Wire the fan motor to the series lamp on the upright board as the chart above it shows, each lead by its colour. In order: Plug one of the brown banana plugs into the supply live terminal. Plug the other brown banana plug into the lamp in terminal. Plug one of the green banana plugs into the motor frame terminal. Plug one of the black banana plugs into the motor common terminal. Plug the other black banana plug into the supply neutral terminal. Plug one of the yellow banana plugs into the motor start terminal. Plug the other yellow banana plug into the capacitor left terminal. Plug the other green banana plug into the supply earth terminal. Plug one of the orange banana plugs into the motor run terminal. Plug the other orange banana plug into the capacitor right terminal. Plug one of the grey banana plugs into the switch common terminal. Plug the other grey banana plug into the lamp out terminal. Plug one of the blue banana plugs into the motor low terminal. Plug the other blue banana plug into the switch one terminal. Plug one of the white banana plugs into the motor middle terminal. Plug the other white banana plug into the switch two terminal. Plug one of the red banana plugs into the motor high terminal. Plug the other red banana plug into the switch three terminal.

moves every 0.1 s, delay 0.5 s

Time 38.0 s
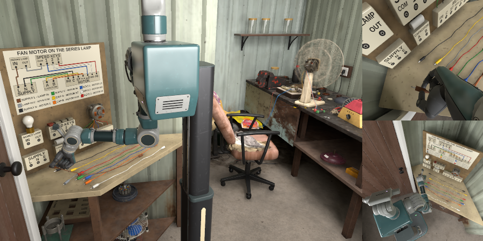C521 R349660512435567463507554584001t518535606i519556608m506545563r490543556l478541551e462614510

R481502514497506499500e471489497
R491500507
hold
hold
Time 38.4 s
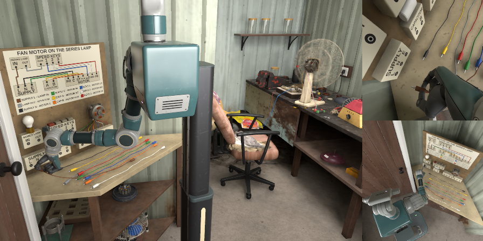C521 R332665515427563473535568564001t518535606i519556608m506545563r490543556l478541551e441612505

hold
hold
R498499503500500501500
R496499506
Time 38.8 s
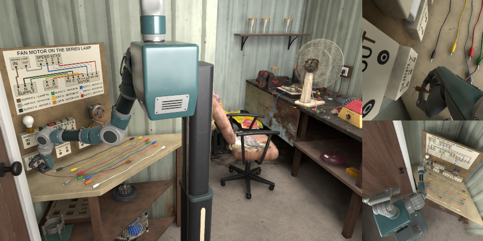C521 R323667521425562478543572555001t518535606i519556608m506545563r490543556l478541551e429608503

R496499505501500501500
R498499503
R499499502
R499499502
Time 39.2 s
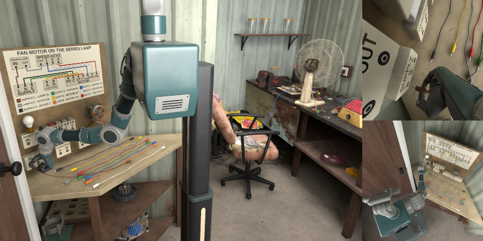C521 R323667521425562478543571555001t518535606i519556608m506545563r490543556l478541551e429608503

R499499501
hold
hold
hold
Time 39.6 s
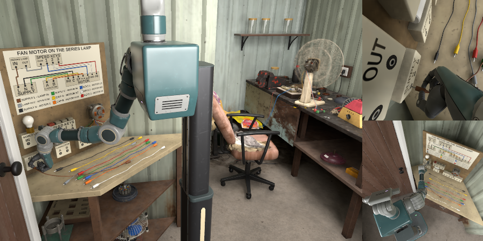C521 R321667523424562478542572555001t518535606i519556608m506545563r490543556l478541551e428607504

R499498501t501513494i502488493m500500501r500500501
R498498502t502521488i504481487r500499501l500500501
R496498502t504526482i505476480
R494496502i503475479
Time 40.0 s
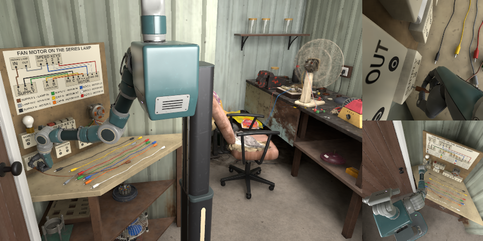C521 R320667524424562478542572555001t518535606i519556608m506545563r490543556l478541551e427607504

R494496503t506526482i505475479r500501499l501500500
R494497503m500500499
R493496503t506525482
R492495504
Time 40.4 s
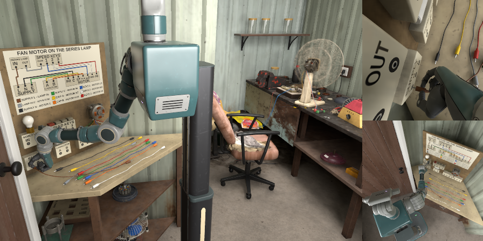C521 R320667524424562479543571555000t516535606i521556609m506545563r490543556l478541551e427606504

R490494505
R489494506
hold
R490494505
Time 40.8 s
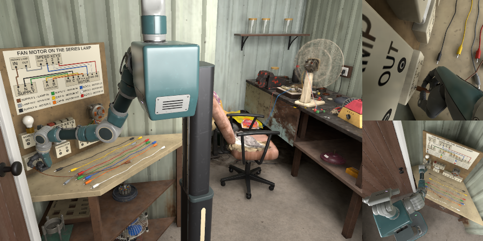C521 R319667525425562478543571555000t515536606i519557609m506545563r490543556l478541551e424605505

hold
hold
R491493506
hold
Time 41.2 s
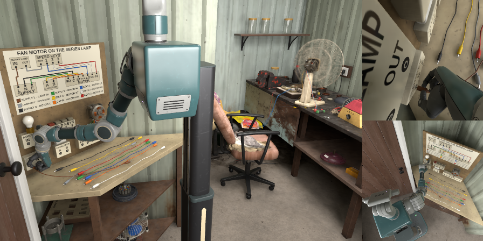C521 R318667525425562478543571555000t515537605i518557608m506545563r490543556l478541551e423604505

hold
R491493506
hold
R493494504
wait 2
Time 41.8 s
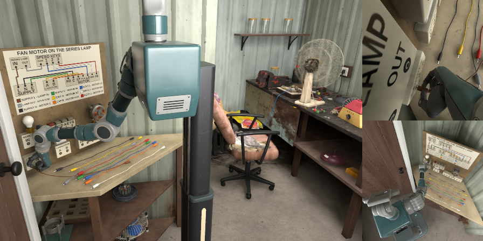C521 R318667525425562478543571555000t514537605i518557608m506545563r490543556l478541551e423604505

R496495503t506522485i506476482m500500501r500499500
R499496501t504511493i503487491m500499505r500500503l500500503
R500497501t503498500i500502498m500498508r500496506l501498507
Rt502493501i499507499m500500506r500498505l500499505
Rt502492502i499508500m500500504r500499503
Rt501493502i499507501m500500502r500500502l500500502
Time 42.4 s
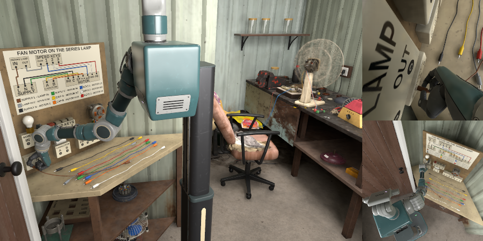C521 R317666526425562478544571555000t515537605i518557609m506545563r490543556l478541551e422604505

Rt501498500i500502500m500500502r500500502
Rm500500503r500500502
R503498498t500501500m500500503r500500502l500500501
Ri500499500r500500502l500499501
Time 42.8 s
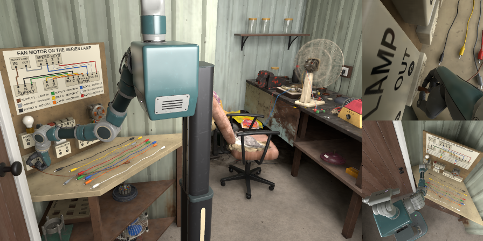C521 R317666526424561479542572555005t517533606i518561607m506544570r490540562l478540557e423605505

hold
Rr500500501
Rl501500500
hold
